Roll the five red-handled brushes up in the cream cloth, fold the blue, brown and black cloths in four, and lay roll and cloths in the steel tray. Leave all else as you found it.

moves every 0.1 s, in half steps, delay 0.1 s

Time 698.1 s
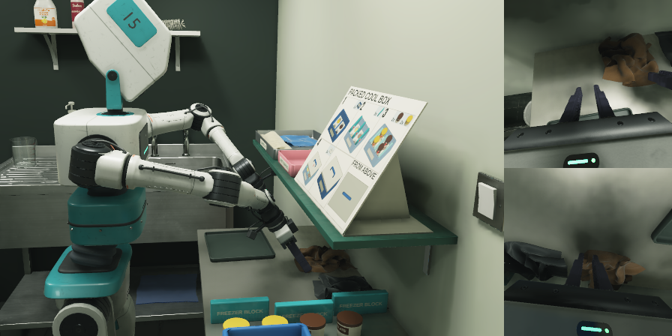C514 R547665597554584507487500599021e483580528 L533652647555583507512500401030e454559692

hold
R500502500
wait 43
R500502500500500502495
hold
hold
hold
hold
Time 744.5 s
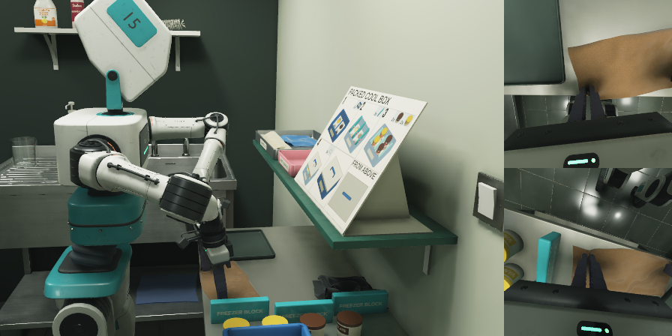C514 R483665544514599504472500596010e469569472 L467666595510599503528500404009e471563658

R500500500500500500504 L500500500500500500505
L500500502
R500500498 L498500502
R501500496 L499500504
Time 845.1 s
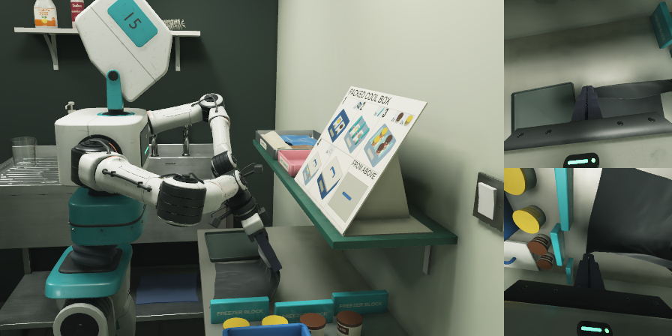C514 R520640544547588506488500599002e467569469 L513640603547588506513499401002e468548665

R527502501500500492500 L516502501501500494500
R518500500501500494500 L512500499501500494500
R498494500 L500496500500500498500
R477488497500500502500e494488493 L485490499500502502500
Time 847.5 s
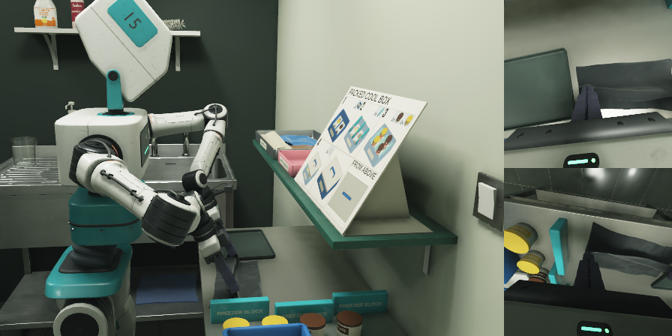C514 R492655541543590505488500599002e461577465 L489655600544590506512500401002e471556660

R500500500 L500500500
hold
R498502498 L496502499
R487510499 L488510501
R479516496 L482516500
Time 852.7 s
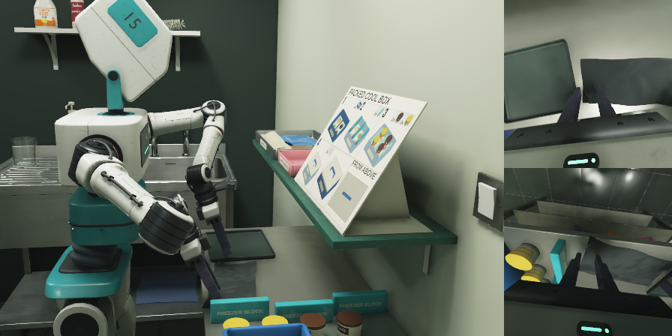C514 R479657541541591504491500600042e460581465 L485653602531595504510501401042e469554664

R504488520500506498500e526500527 L532480489498504519500
R502494512 L521490494499502513500
R501498504500502500500 L508496498
L500500500
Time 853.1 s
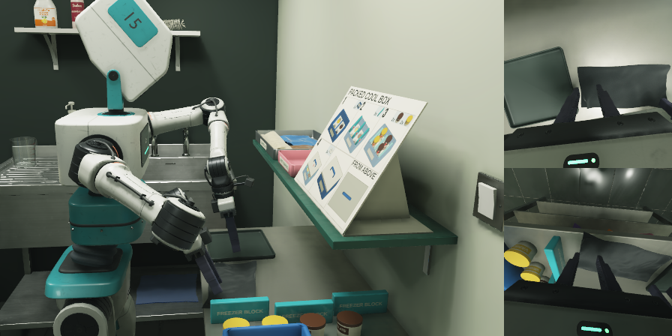C514 R480655545542591502494500600042e465582470 L491650600520598502508500400042e468551666

hold
hold
R502504510499502496500 L509504494499502506500
R505506523500504492500 L521510481499504516500
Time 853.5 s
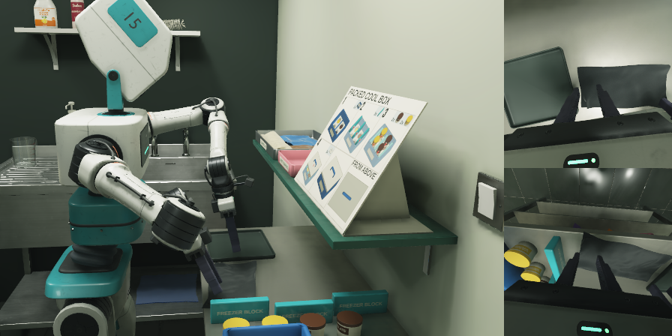C514 R480655545543590502495500600042e465582470 L491650600520598502507500400042e468551666

R507508535500504490500 L529516471499504523500
R511510541499504488500 L535518464499504523500
R507510545501504487500 L533520462499506523500
R506510548501504487500 L526522460499506523500
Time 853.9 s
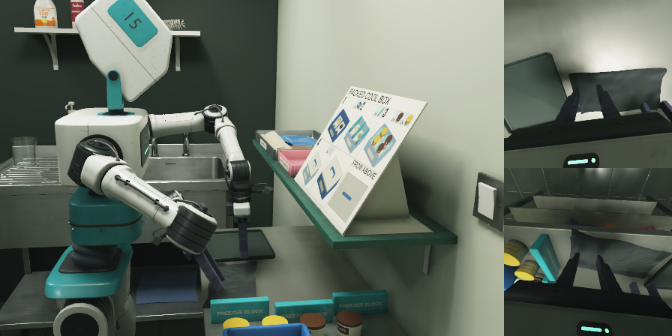C514 R482657554551586501498500600042e472590483 L499654592501600500503500400042e472559657

R504510548500504490500e529520570 L517522454499504516500
R500510551e532502575 L510522449499504506500
R499510551500502498500e532492573 L507524447500504502500
R499510553502502498500e526492574 L507524447500504502500
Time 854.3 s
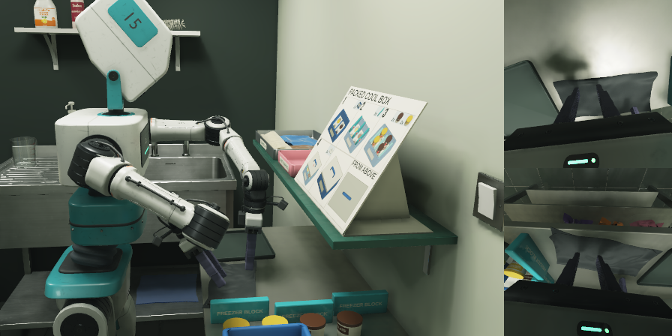C514 R482660565555583499501500600042e478592499 L501659582493600500500500400042e474566644

R497510546502502498500e520490567 L506522452
R498508537500502498500e516484558 L506516460498502500500
R499504523e510486539 L503510475498504500500
hold
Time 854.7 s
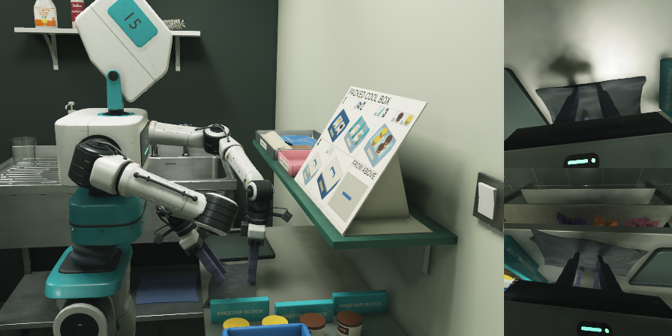C514 R482661573557582498502500600042e481590510 L502662574491600500498500400042e473570636

R500502500 L500502498500500500500
hold
L500500500
R500502500 L500502502
R500506500e503490505 L500506502500498500500
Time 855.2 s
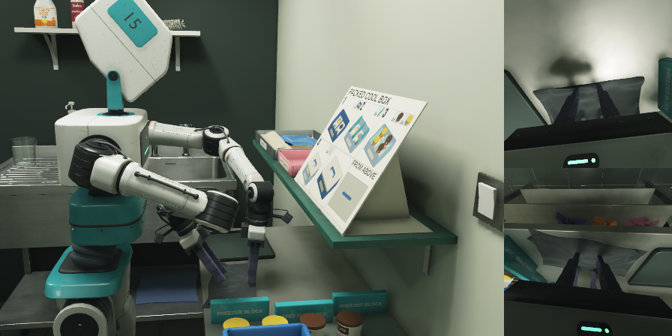C514 R482661573556583499502500600042e481589511 L502663573491600500498500400042e473571634

R500510500500498500500e506484509 L500510500
R500508500e506484509 L500510500
R500508498500498500500e503492505 L500508500500498500500
R500508498e500498502 L500508500
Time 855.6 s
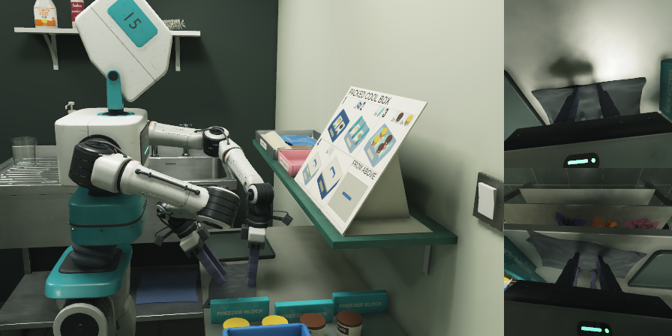C514 R482663573556583499501500600042e482586513 L502665573491600500499500400042e473572634

R500510500500498500500 L500510500
R500510500 L500510500500498500500
hold
L500504502
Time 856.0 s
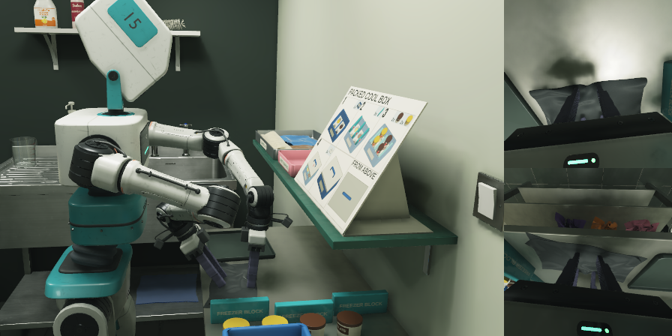C514 R482665573557582500500500600042e482587513 L502666573491600500500500400042e473573634

R498504500500498500496 L500502502500500500495
hold
R498504498500500502496 L500502500
hold
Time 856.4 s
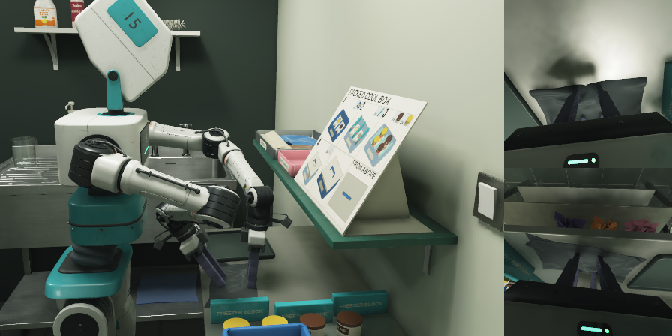C514 R482665573557582500499500600042e482587513 L502666573491600500500500400042e473573634

hold
R500504500
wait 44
R500504498500500500495 L500502500500500500495
hold
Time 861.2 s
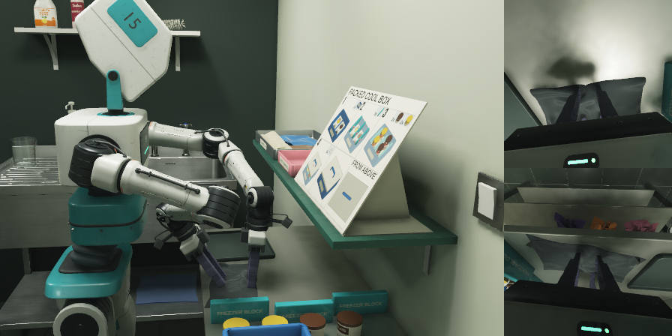C514 R482665573557582500500500600038e482587512 L502666573491600500500500400037e473573634

hold
hold
hold
hold
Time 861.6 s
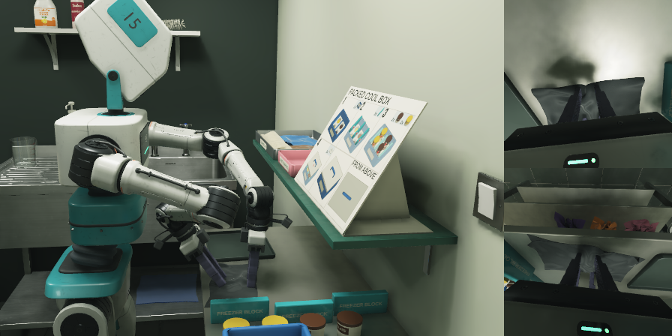C514 R482665573557582500500500600033e482587512 L502666573491600500500500400032e473573634

R500504500498500500495 L502502500500500500496
hold
L500502500
R500504498500500502500
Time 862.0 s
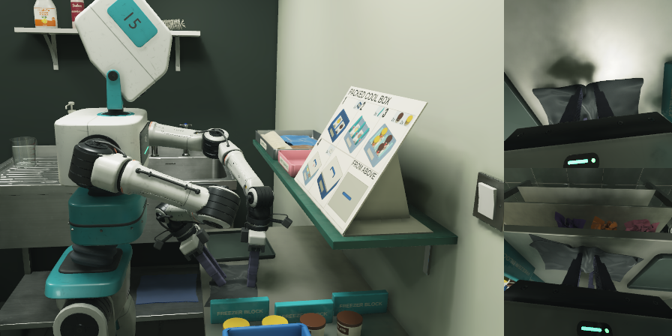C514 R482665573557582500500500600028e482587513 L502666573491600500500500400028e473573634

hold
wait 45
R500504500500500500495 L500502500500500500495
hold
hold
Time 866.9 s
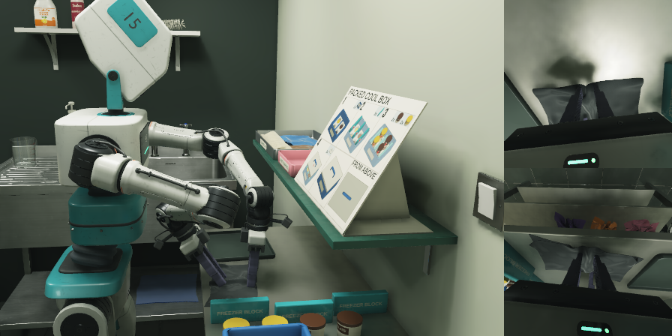C514 R482665573557582500500500600028e482587512 L502666573491600500500500400028e473573634

hold
R498504498500500502495 L500502500500500500495
hold
hold
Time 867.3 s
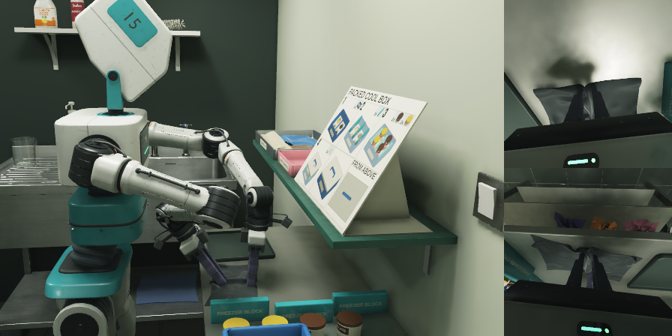C514 R482665573557582500500500600019e482587512 L502666573491600500500500400019e473573634

R500504500498500500495 L502502500500500500495
hold
L500502500
R500504498500500502496 L500502500500500500496
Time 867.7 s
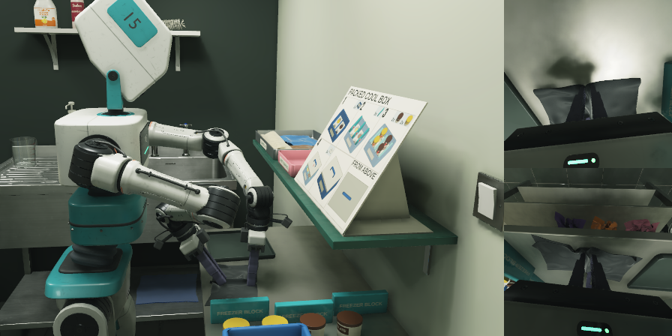C514 R482665573557582500500500600014e482587513 L502666573491600500500500400014e473573634

hold
R498504500500500500497 L500502500500500500497
hold
R498504500500500502504 L502502500500500500504
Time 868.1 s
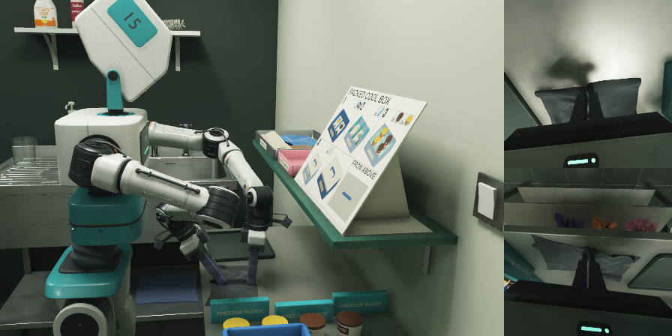C514 R482665573557582500500500600006e482587513 L502666573491600500500500400005e473573634

hold
L500502500
hold
hold
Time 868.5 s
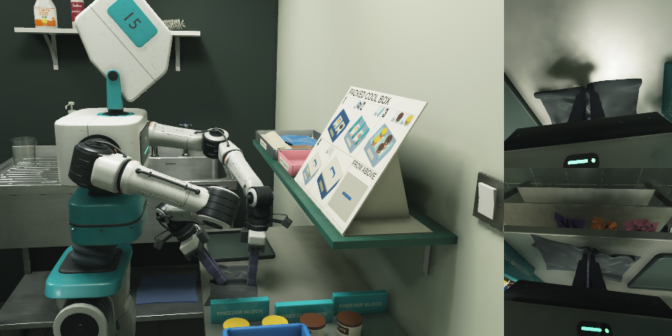C514 R482665573557582500500500600006e482587512 L502667573491600500500500400009e473573634

hold
R500504498500500500497 L500502500500500500497
hold
hold
R498504500498500502506 L500502500500500500505
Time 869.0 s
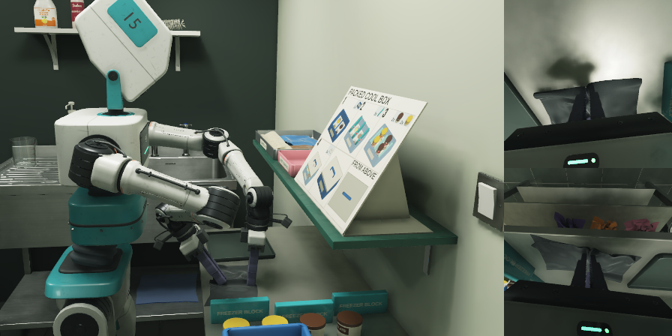C514 R482665573557582500500500600009e482587512 L502667573492600500500500400002e473573634

hold
hold
R500504498500500502495 L500502502500500502495
hold
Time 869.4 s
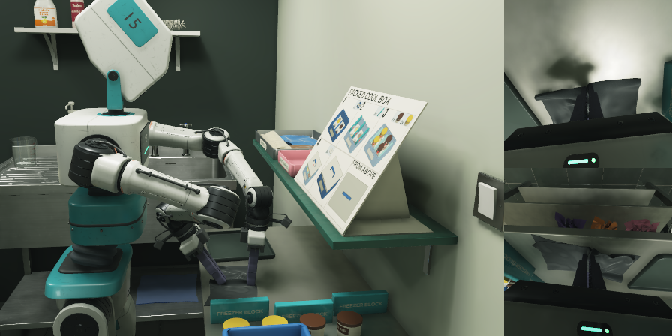C514 R482665573557582500500500600005e482587512 L502667573492600500500500400005e473573634

L502502500500500500500
hold
L500502500
hold
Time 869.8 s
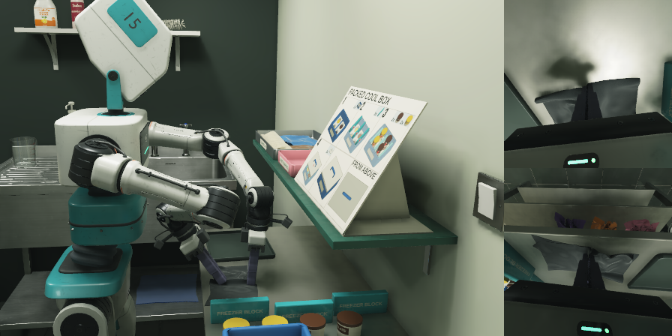C514 R482665573557582500500500600003e482587512 L502667573491600500500500400002e473573634

hold
hold
R498496502 L500494502
R498486502 L501484504
R499476504 L501476504
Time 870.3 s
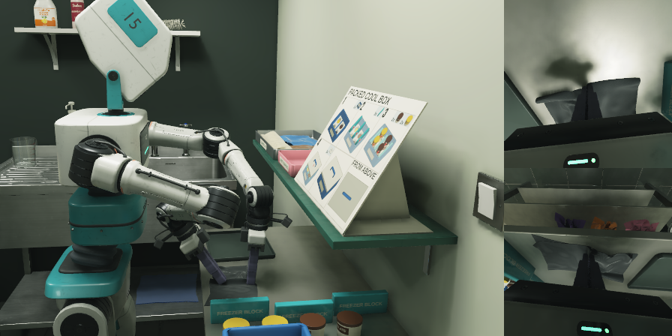C514 R482664573556583500500500600003e482587512 L502666573491600500500500400002e473573634

R499472506 L499472506
R500470508 L500468508
R498468509e506480511 L500466508
R497466513498498498500e511466524 L499464513498498500500
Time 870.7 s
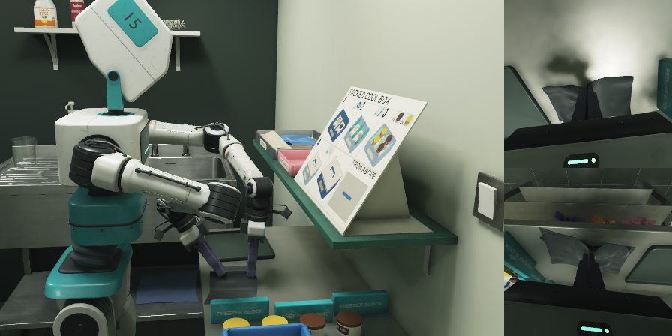C514 R481657575556583500500500600003e483583514 L502658575491600500500500400002e474568638

R496460519496496499500e512452538 L496462521
R493456526494496501500e511444545 L494458528496498501500
R493458526494498501500e507446545 L492456530494496501500
R495464524496498501500e502460538 L494462528
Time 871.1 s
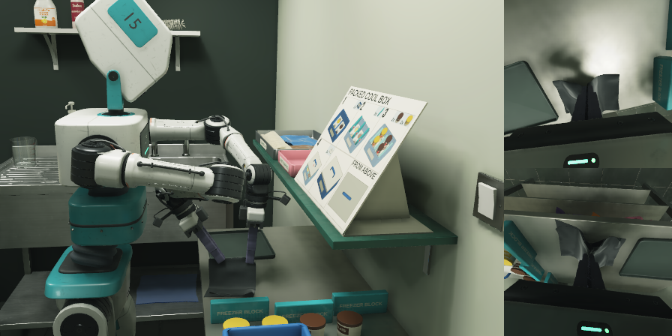C514 R480649579557582499498503600003e485575520 L501651580491600497502497400002e474563644

R494472520496498499500 L494472522496498501500
R496484511 L496484511e497484517
R499494504500498500500
hold
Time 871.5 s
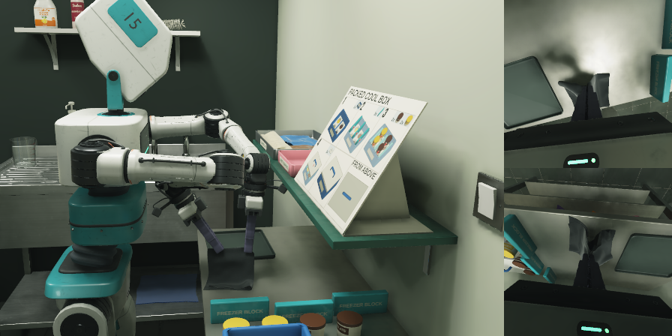C514 R479644583557582497497505600003e486569527 L500645584491599494503495400002e473559652

hold
hold
hold
R500488508496496501500 L500488508498494500500
R499474516494490501500 L498474519494488501500
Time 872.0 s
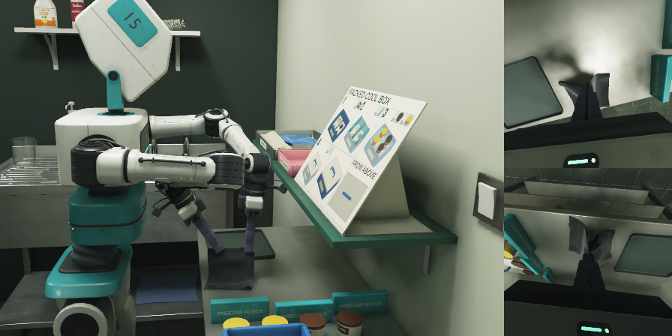C514 R479644582557582498496505600003e486569526 L500645583491599495503495400002e473558652

R499464523493488504500 L498464529492488502500
R497460523493488504500e499456516 L498460531493488504500
R499460523494488501500e497442517 L498460531495488503500
R498460521494486501500e495450515 L496462531495486503500
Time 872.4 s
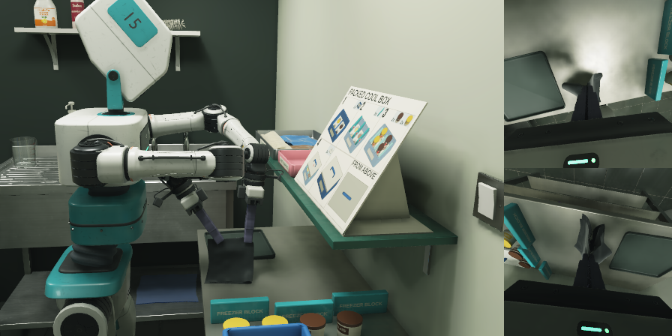C514 R479636587555583499487510599003e485559530 L500637590490599488513490401002e470554663

R497464515492480502500e498464498 L494464532494480501500
R499468513494474499500e498470490 L494466528494474499500
R498472509493470497500 L491472526493470497500
R500470508493470497500 L491472524493470497500
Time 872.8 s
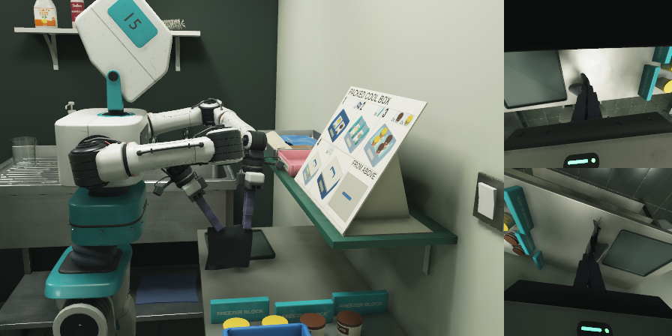C514 R479629590555583503474515595003e485554530 L498630595492598483527486405002e466551671

R499472506493470497500 L489474527493470497500
R501474506493470497500 L489472525491470498500
R501474506493470497500 L487472527492470500500
R502472508491470498500 L489472527494470499500
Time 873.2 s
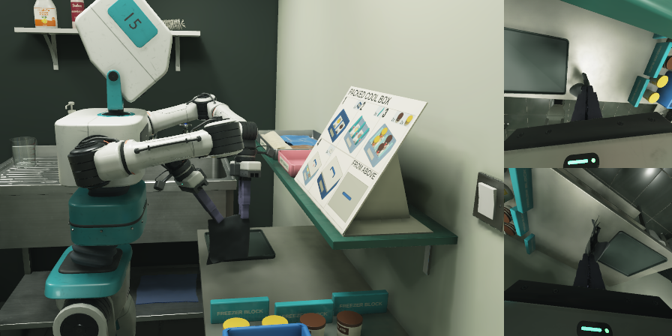C514 R478623592556582511453520586003e484548526 L496624601500597476547479414002e460548682

R500470508491470498500 L492470528494470499500
R500466510493470497500 L494466530493472497500e463480538
R503462514493472497500 L494462532493474495500
R504460518493474497500 L497460535493474495500
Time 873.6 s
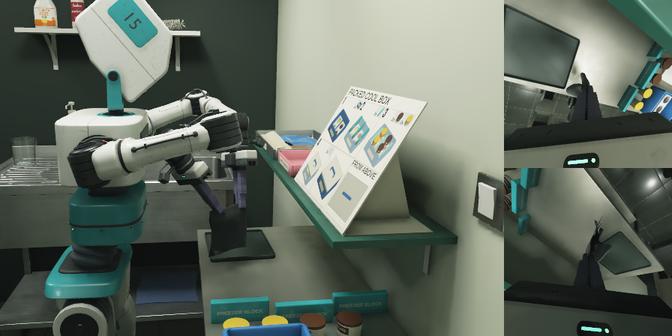C514 R479616594554582519436526572003e483543520 L494618607507596472565474428002e452545691

R509458523493476495500 L500458539493474495500
R514454526493476495500 L502454540495476495500
R516452527493476495500 L502450540495476495500
R518450527493476495500 L504448540495476495500
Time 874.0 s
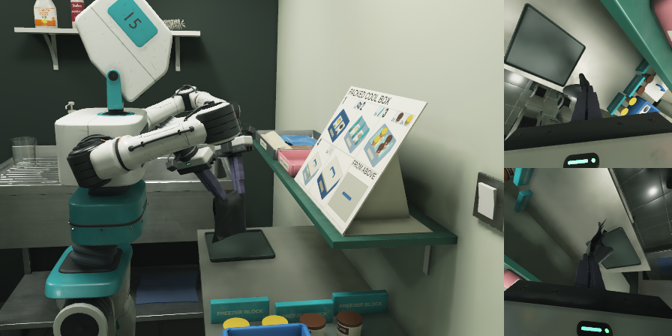C514 R481607599553581525424531557003e481538517 L493608615516594469576468443002e442543699

R519448525493476495500e489474488 L503448536495476495500
R519446523493476495500 L505446532495476495500
R519446521494480493500 L506446527495480495500
R518446517496484493500 L505446523497484495500e471484510
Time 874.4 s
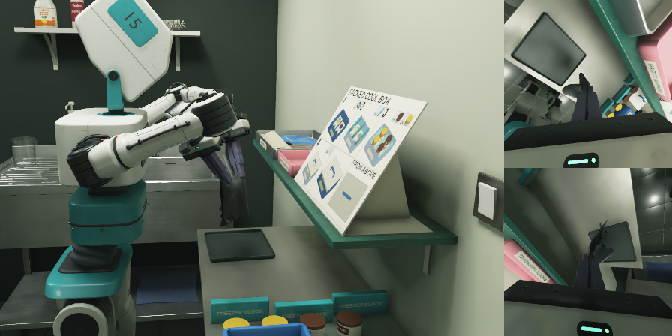C514 R485595604550581530416537540003e479533515 L494597623526591468583462459002e433541705

R517444515496486493500 L506444521498486492500
R517442515496486493500 L508442521498486492500
R517442515496486493500 L508442519496484493500
R519442512496486493500 L510442518496484493500
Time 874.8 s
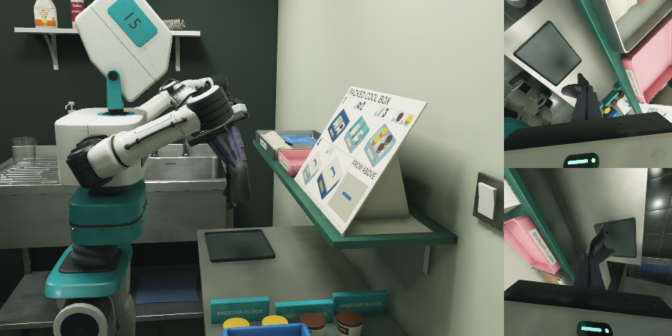C514 R489582609551579535414543528003e477529513 L495583628535589470585457471002e426538707

R519442512498486490500 L510440516496486493500
R519442512498486490500 L512440516496486493500
R521444512496486493500 L512444516498486492500
R521446512496486493500 L513444514498486492500e489480496
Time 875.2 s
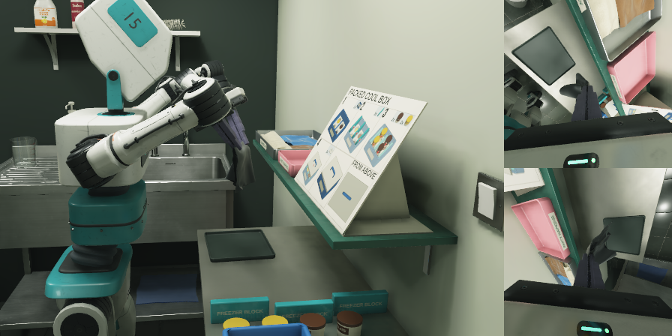C514 R493569612552576539415549518003e475526513 L498570631543586472585451482002e424535707

R522446510498490488500 L515446513498490490500e487480497
R522444510497494486500 L517444513497492486500
R523442512497496486500 L519442512499494486500
R525442511499494486500 L521442514499494486500
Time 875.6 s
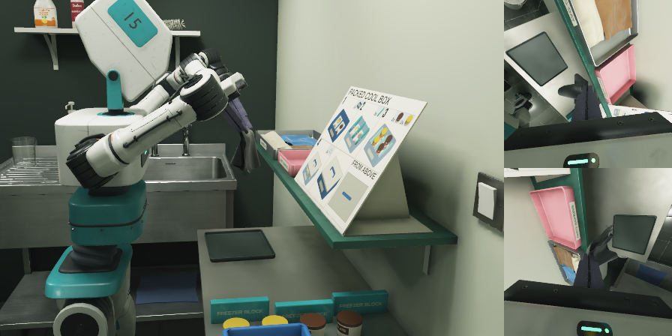C514 R497558614554573541417555511003e474523513 L500559634551582473583445489002e422532706

R526442509499494486500 L523444512499494486500
R526444509499496486500 L525444511499494486500
R527448511499496486500 L525448513499494486500
R531456510499494484500 L527456513499494484500
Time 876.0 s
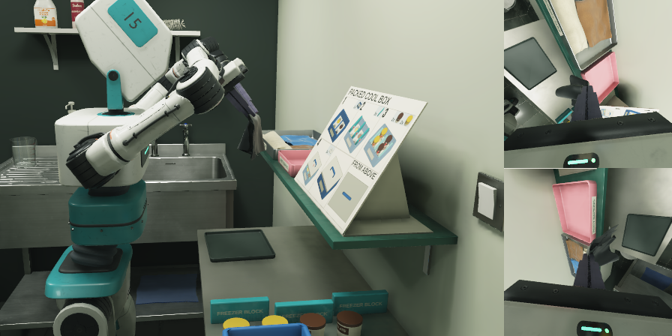C514 R503546616560568543423563508003e472520515 L505547636560576475577437492002e422530705

R533464510499494484500 L529464512499494484500
R535474511499496486500 L531472512499494486500
R539482512499496484500 L538480515499496484500e496500501
R546488515498496482500 L543488518498496482500
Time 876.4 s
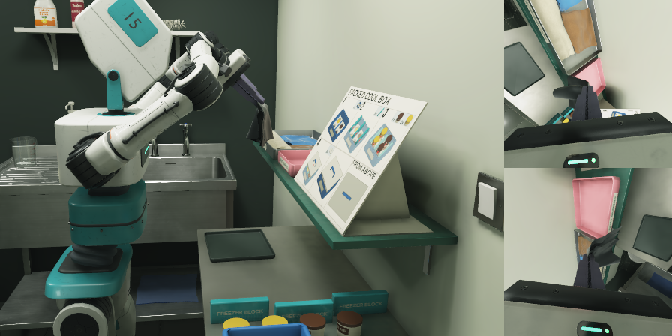C514 R510537619565561545431572504003e471519517 L512538639570568478569428496002e422529704

R550492516498498480500 L546490517498496480500
R552494516500498480500e503504505 L548494516500496482500
R546496513500498482500 L544496515500496482500
R537496509501498484500 L535496511498498482500
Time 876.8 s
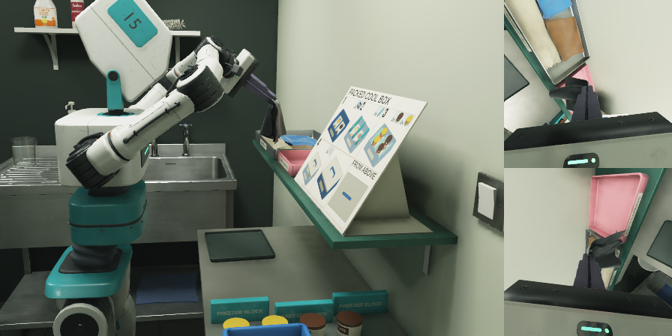C514 R521535623572551546442581501003e472520519 L523536643579558479559419498002e423532705

R520500506499498488500 L518498507499498488500
R507500503
hold
hold
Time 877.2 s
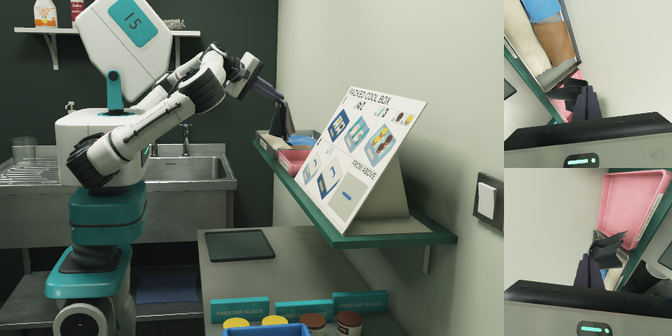C514 R525535624575546547447585501003e472521519 L526536644583552480553415499002e422533706

L500500500
hold
hold
hold
